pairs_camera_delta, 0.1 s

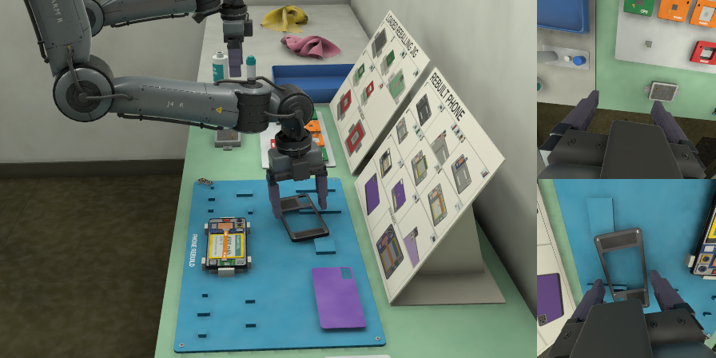R 60 52 1342, 9 88 46, -97 18 -15, 82. L -82 -288 1750, 3 89 45, -1 45 -89, 94. Base. Camera 706, -1 -88 -47

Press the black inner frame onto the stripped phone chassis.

R: position x=+0 y=+0 z=+0 | L: position x=+0 y=+0 z=+0 | base forward=+0 left=+0 turn_left=+0.0
